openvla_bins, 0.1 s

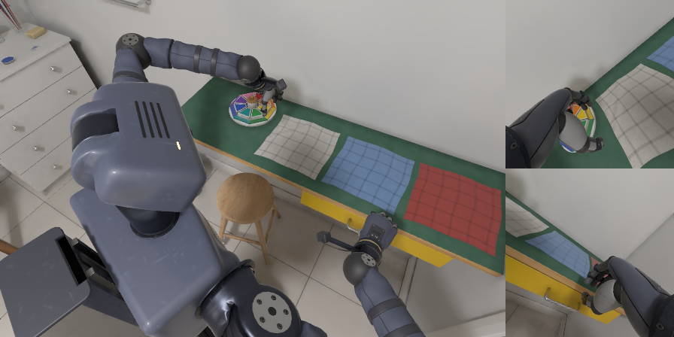R 334 168 795, 30 23 92, 51 -86 5, 16, tips 15 33 123, 21 63 124, 4 65 125, -12 67 122, -28 69 109. L 64 -218 982, 3 63 78, -56 66 -50, 65, tips 15 -7 124, 23 -87 125, 7 -87 126, -10 -40 66, -22 -39 59. Base. Camera 1643, -5 -60 -80

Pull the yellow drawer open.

128 134 138 133 129 123 66 128 128 129 128 128 128 128 129 128 128 128 128 128 128 128 128 128 128 128 128 128 172 128 128 128 128 128 128 128 128 128 128 128 128 128 128 128 128 128 128
